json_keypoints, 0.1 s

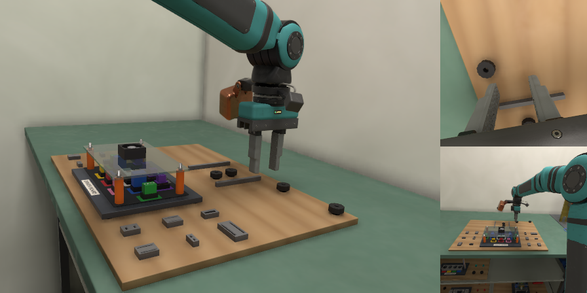R 661 370 64, 0 0 -100, -94 -34 0, 39. Camera 411 -262 256, 24 94 -23, 97 -23 5
{"arm": {"points": [660.9, 370.5, 184.2, 688.5, 380.1, 64.1, 633.1, 360.4, 64.2]}}

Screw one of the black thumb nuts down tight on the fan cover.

{"arm": {"points": [697.4, 364.3, 168.6, 722.6, 378.7, 48.5, 671.7, 349.2, 48.7]}}
